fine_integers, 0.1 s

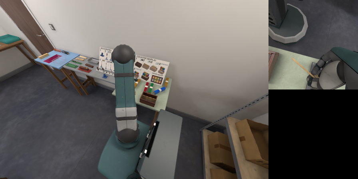R 260 -430 151, -23 -57 -79, 34 71 -62, 0, tips 16 47 120, 19 59 109, 6 43 74. Base. Head -64 50. Camera -26 104 855, 28 -58 -77, -90 -44 0
26002,-43024,15118,-6135,-28005,9743,0,1609,4692,12011,1866,5860,10879,647,4341,7438,0,0,0,-11172,8744

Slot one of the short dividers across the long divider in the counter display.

20796,-43958,15105,-9268,-26572,9304,0,1739,5516,11617,1897,5592,10829,647,4341,7448,-1,-1,2,-11168,8744
